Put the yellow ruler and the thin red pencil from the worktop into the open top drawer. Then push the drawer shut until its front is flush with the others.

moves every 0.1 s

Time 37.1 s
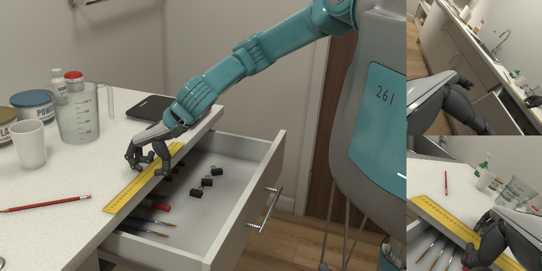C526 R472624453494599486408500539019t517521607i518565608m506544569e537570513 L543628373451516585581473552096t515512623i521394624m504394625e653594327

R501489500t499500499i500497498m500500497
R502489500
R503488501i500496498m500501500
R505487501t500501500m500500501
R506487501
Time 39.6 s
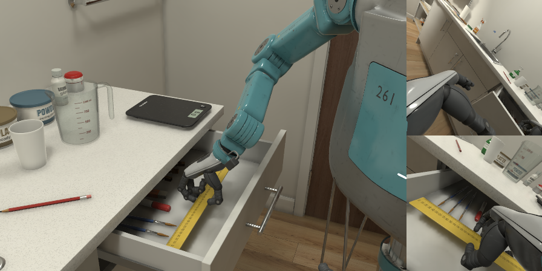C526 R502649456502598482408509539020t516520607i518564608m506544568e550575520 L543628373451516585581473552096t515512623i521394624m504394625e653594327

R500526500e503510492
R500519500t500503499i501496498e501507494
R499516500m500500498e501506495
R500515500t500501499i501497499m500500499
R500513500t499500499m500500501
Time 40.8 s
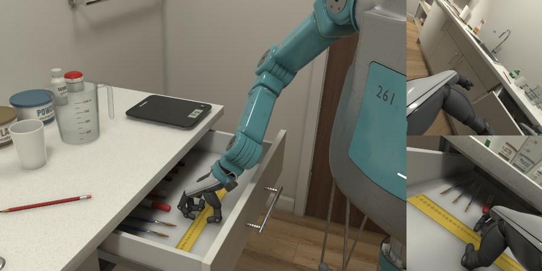C526 R502661456501598482408508539020t516519607i518564607m506544568e552580516 L543628373451516585581473552096t515512623i521394624m504394625e653594327

Rt500499500i500501500
Rt499498500i500502500
Rt499497500i500503500
Rt499497500i499504500
R500501500t500497501i499506501
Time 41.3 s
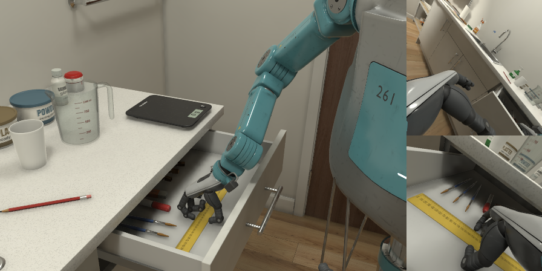C526 R502661456502598482408509539024t515516607i518566606m506544568e552580515 L543628373451516585581473552096t515512623i521394624m504394625e653594327

Rt500499500i499506501
Rt501502500i500506502
Rt501503499
R500497501i500505502
R500490501i499504502
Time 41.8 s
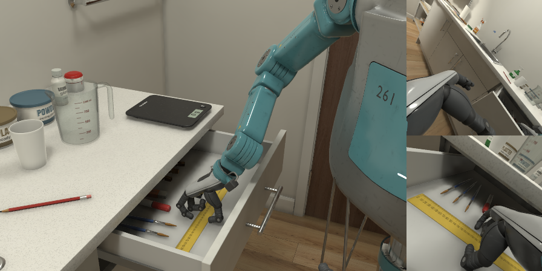C526 R503660456502598482408509539026t516518607i518572608m506544568e552580516 L543628373451516585581473552096t515512623i521394624m504394625e653594327

R499478500
R499466499i499503500m500500503
R500455500t500501500i499502499m500500505
R500448500m500500505e489476514
R499445499m500500504e487475512
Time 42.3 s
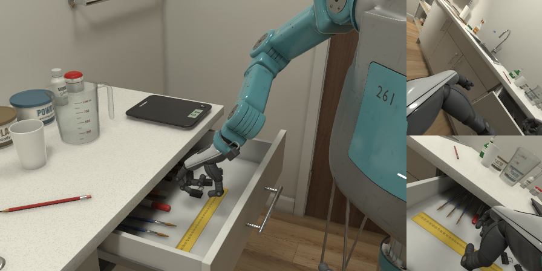C526 R502639456502598482408508539026t516519607i516575607m506544572e549572522 L543628373451516585581473552096t515512623i521394624m504394625e653594327

R497444498500501501500e488477509
R490449495500504504500t500501500i500498500
R480459490500509508500t500504499i500496499m500500498
R471471486499512511500t500501500i500499500m500499500
R467481484499513512500t501504499i501496499m500500499
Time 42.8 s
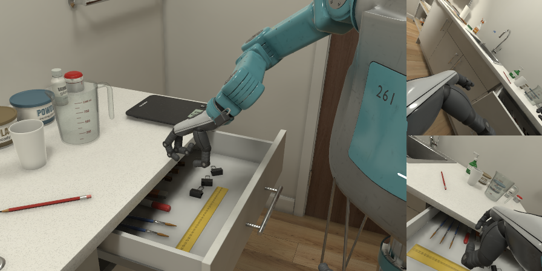C526 R492617452487597482414498551022t516521606i517573607m506543573e543570519 L543628373451516585581473552096t515512623i521394624m504394625e653594327

R465487484499514513500t500498500i500500501m500500501
R464489482499515513500t500501500i500497500e484522464
R460492481499516511500t500499501i500500501m500500501e481519459
R455494479498517509500t500501500i500498500e480516453
R452497478498518506500t501505499i501494499m500500498e478511448
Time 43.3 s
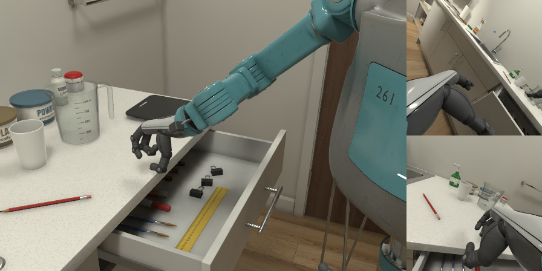C526 R470612442464593487434485573020t516522607i517570608m506544574e535581499 L543628373451516585581473552096t515512623i521394624m504394625e653594327

R450501477497518502500t500501500i500499500m500500501e476504443
R449505477496518498500t501504499i501496499m500500499e476497440
R449507477496517495500t500500501i500501501m500500501e475489438
R453509479496516493500t501500500i500499500
R458509482495513492500t500503499i500496499m500500499
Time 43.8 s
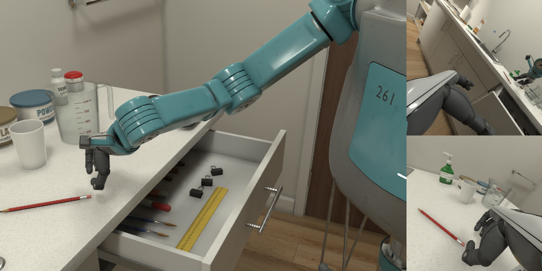C526 R444615431469595493459494591016t517524606i517567607m506544574e521577467 L543628373451516585581473552096t515512623i521394624m504394625e653594327

R466508486496511493500t500500499i499500500m500500501
R476506490497508496500t500502500i500498500m499500500
R485504494498505498500i500502501m500500501
R493502498
R498501500
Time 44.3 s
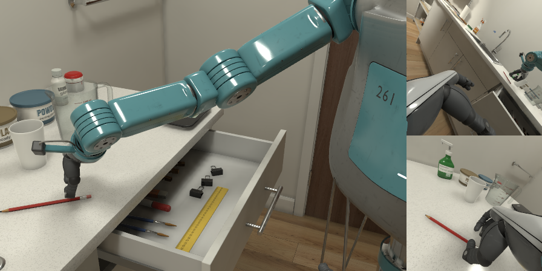C526 R435617427474596492469500595013t517527606i518567608m506543574e516565449 L543628373451516585581473552096t515512623i521394624m504394625e653594327

hold
hold
R500504500
R500508500
R500512499
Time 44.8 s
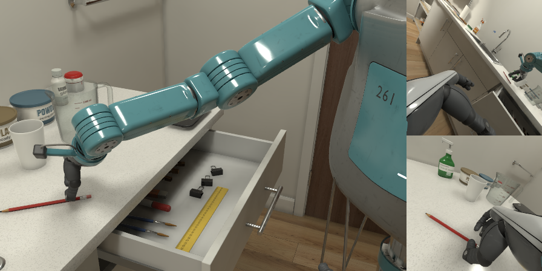C526 R435620427474596492468500595013t517527606i518567608m506543574e516566448 L543628373451516585581473552096t515512623i521394624m504394625e653594327

R500514500
R499513500
R500511500
R500509500
R500508500
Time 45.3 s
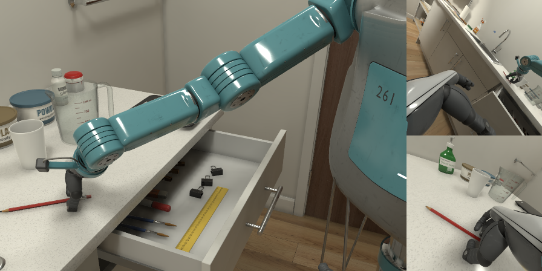C526 R435626427474596492468499595013t517527606i518567608m506543574e517565445 L543628373451516585581473552096t515512623i521394624m504394625e653594327

R500504500
hold
Rt500499501
Ri499500500
hold
Rt500504501i500495500
hold
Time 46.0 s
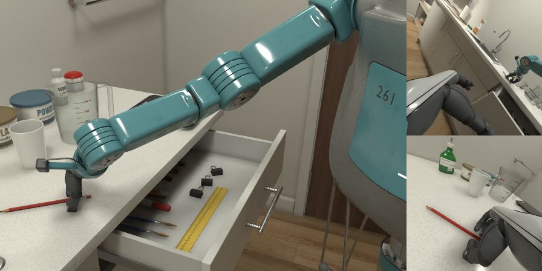C526 R435626427473596491468500595011t517528606i518565608m506543574e517565445 L543628373451516585581473552096t515512623i521394624m504394625e653594327

hold
Ri501495500
Rt500502500i500495500
Rt500502500
Rt500503500i500495500
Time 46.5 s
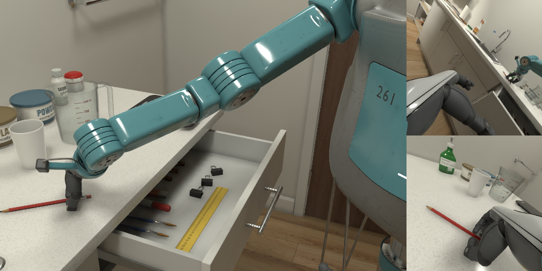C526 R435626427473596491468500595004t518532606i518558608m506543574e517565445 L543628373451516585581473552096t515512623i521394624m504394625e653594327

Rt500504501
Rt500504501i501495501
Ri501495500
R500504501500500499500t500503500
Rt500499500i500499500
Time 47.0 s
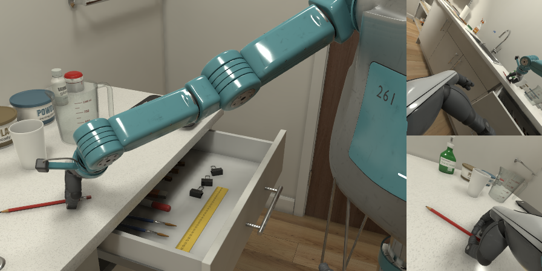C526 R435626427474596491468500595000t518535606i519553608m506543574e517565444 L543628373451516585581473552096t515512623i521394624m504394625e653594327

Rt500501499i500498499m500500499
Rt500502499i500498498m500500497
R501501501t500503499i500497499
R501497500m500500497
R501493500t500503499m500500497
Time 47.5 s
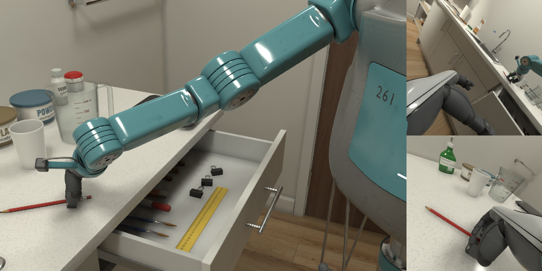C526 R435625427474596492468500595000t518535606i519552608m507544571e517565445 L543628373451516585581473552096t515512623i521394624m504394625e653594327

R500491500m500500497
R501490501t500502500m500500497
R501490501
R503489501
R504487501
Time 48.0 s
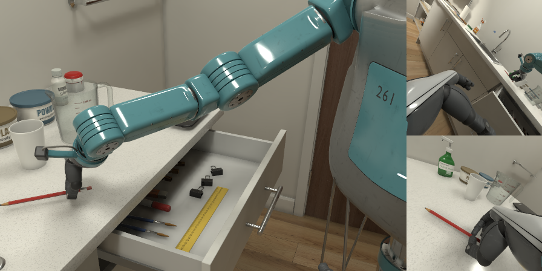C526 R436619427474596492468500595000t518535606i519552608m507544567e517566449 L543628373451516585581473552096t515512623i521394624m504394625e653594327

R505487501
R506489501
R505492502
R502496501
hold
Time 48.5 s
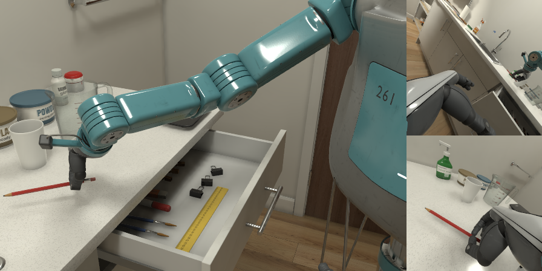C526 R438615428474596492468500595000t518535606i519552608m507544567e517569453 L543628373451516585581473552096t515512623i521394624m504394625e653594327

hold
R505499502501498501500
R513499505502496502500e504513522
R523499511503493502500e509520534
R532499514504490503500e514524542
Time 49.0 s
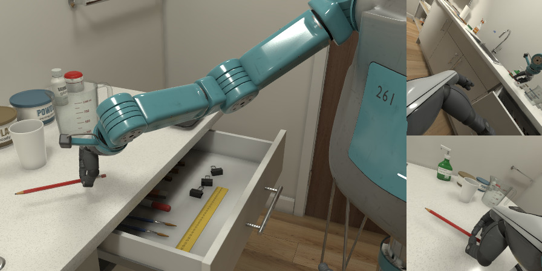C526 R445614431472596493461496592000t518535606i519552608m507544567e519574461 L543628373451516586581473552096t515512623i521394624m504394625e653594327

R541498518505486504500e520524550
R548499521506484503500t501504499e523520555
R552498523506483502500t501504498i501497498e523513556
R553499523504483500500i501496498m500500499e523506555
R552499523502483497500t500504498m500501498e524499554
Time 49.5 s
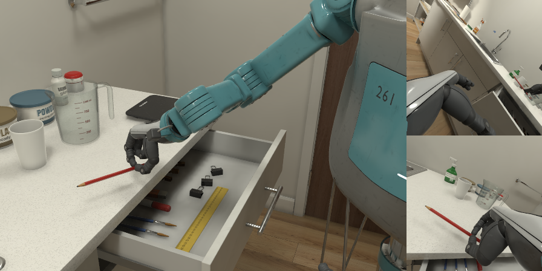C526 R471613442470595492437486576000t518536606i519552608m507544567e531582489 L543628373451516586581473552096t515512623i521394624m504394625e653594327

R551500523501483494500e524492552
R549501523499484491500e522485551
R546501522497485489500m500500499
R541502521496485487500
R537502519495486485500
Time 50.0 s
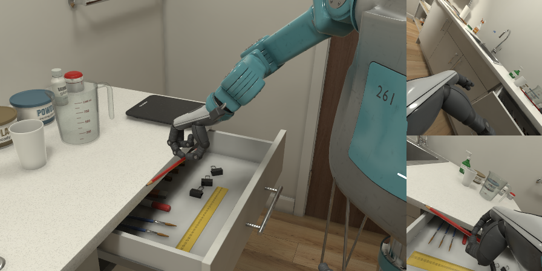C526 R496614453490598482416502555000t518536606i519552608m507544565e543574515 L543628373451516586581473552096t515512623i521394624m504394625e653594327

R536503518495487484500
R535506517495488485500
R530521514496490487500
R523537511497492490500
R513549507498496494500t500503499
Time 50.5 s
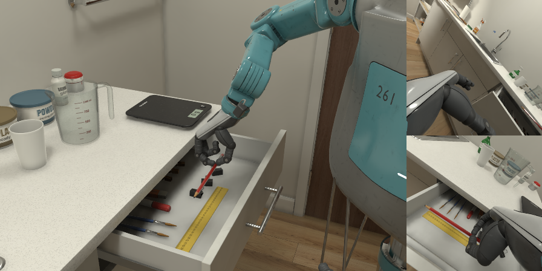C526 R512625460516596475411525538000t518536606i519552608m507544565e550558530 L543628373451516586581473552096t515512623i521394624m504394625e653594327

R504554503e510521495
R501555500t501504498
R500552500
R500545500
R500536500
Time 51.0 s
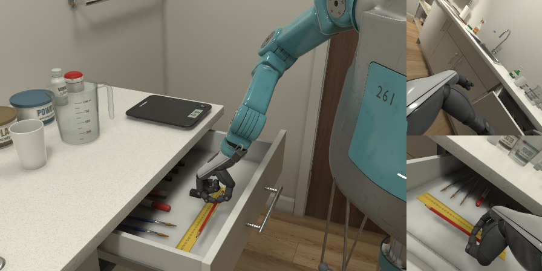C526 R513652460517595475411526538000t518536606i519552608m507544565e555571525 L543628373451516585581473552096t515512623i521394624m504394625e653594327

R501526500
R500519500
R500514500t500503499
R500511501t500502499i500497498m500500501
R500506500m500500502
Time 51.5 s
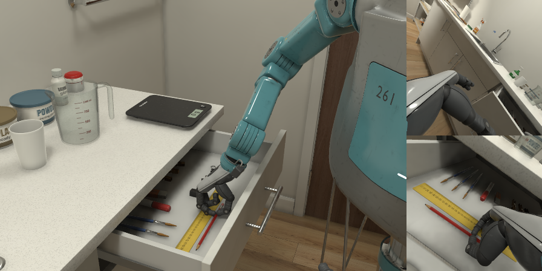C526 R513660460516595475411525538000t518536606i519552608m507544565e558576522 L543628373451516585581473552096t515512623i521394624m504394625e653594327

hold
Rm500500502
R501503501
hold
Rt500502499i500499499
Rt500500501i500501500m500500499
Rt500499500
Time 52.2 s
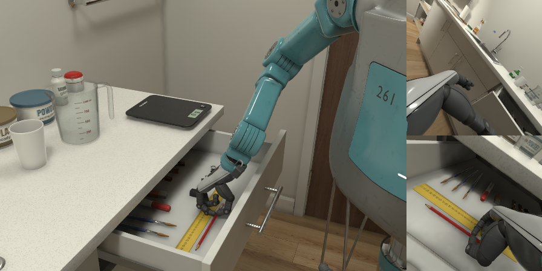C526 R513660460516596475411525538000t518535606i519551608m507544567e558577522 L543628373451516585581473552096t515512623i521394624m504394625e653594327

Rt500498500i500502500
Rt500497499i499503500
Rt500497500i499505501
Rt500494501i498513501m500500502
Rt500496501i498514502m500501503
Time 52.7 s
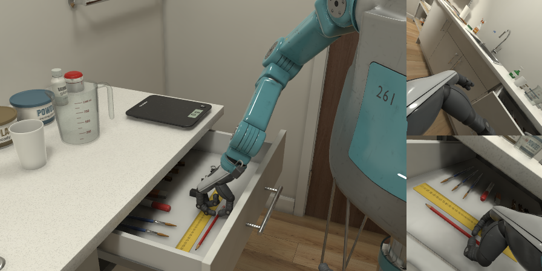C526 R513660460516595475411525538003t518531606i519553606m507544567e558577522 L543628373451516585581473552096t515512623i521394624m504394625e653594327

Rt500499500i498515502m499501504
Rt500503500i498512503m499501503
R501501501
R501496501m500500502
R500487501i499504502
